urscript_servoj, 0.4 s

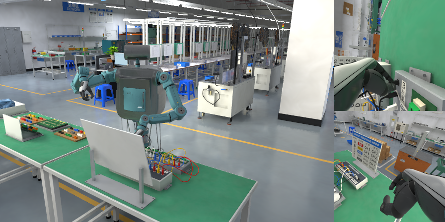R joints 74 38 -45 104 68 -88 65, 520 -132 384, -12 45 -88, 99 -1 -14, 10, tips 18 29 107, 17 65 108, 6 44 74. L joints 28 36 -53 103 -1 -60 10, 502 208 58, 36 46 -81, -78 63 1, 0, tips 15 -39 124, 16 -58 125, 7 -45 63. Torso joints 380. Base. Camera 1999 951 832, -90 -32 -28, -34 94 1
servoj([1.2937, 0.6675, -0.7906, 1.8193, 1.1792, -1.5422, 1.1291]) # right
rq_move(228) # right
set_thumb([0.018, 0.029, 0.107]) # right
set_index([0.017, 0.065, 0.108]) # right
set_middle([0.006, 0.044, 0.074]) # right
servoj([0.4922, 0.6200, -0.9317, 1.8048, -0.0254, -1.0507, 0.1797]) # left
rq_move(255) # left
set_thumb([0.015, -0.039, 0.124]) # left
set_index([0.016, -0.058, 0.125]) # left
set_middle([0.007, -0.045, 0.063]) # left
set_torso([0.380])
set_base([0.000, 0.000, 0.0000])

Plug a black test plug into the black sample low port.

servoj([1.2967, 0.6646, -0.7914, 1.8156, 1.1790, -1.5437, 1.1285]) # right
rq_move(227) # right
set_thumb([0.018, 0.029, 0.106]) # right
set_index([0.017, 0.065, 0.107]) # right
set_middle([0.006, 0.044, 0.073]) # right
servoj([0.4980, 0.6195, -0.9337, 1.7937, -0.0049, -1.0572, 0.1703]) # left
rq_move(254) # left
set_thumb([0.019, -0.071, 0.107]) # left
set_index([0.023, -0.027, 0.108]) # left
set_middle([0.006, -0.045, 0.063]) # left
set_base([0.000, 0.000, 0.0001])
